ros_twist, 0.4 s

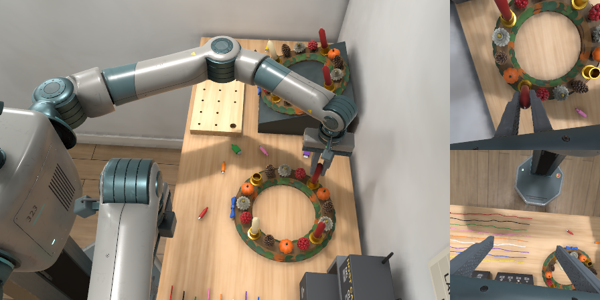R 412 -102 378, 0 0 -100, 0 100 0, 128. L 759 298 116, 0 0 -100, -100 2 0, 19. Base. Camera 578 -341 1091, -9 57 -82, 99 14 -1

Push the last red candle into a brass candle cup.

right_twist: {linear: {x: 0.000, y: 0.000, z: 0.000}, angular: {x: 0.00, y: 0.00, z: 0.00}}
right_gripper: {position: 0.128}
left_twist: {linear: {x: -0.002, y: 0.001, z: -0.040}, angular: {x: 0.00, y: 0.00, z: 0.00}}
left_gripper: {position: 0.000}
cmd_vel: {linear: {x: 0.000, y: 0.000}, angular: {z: 0.000}}
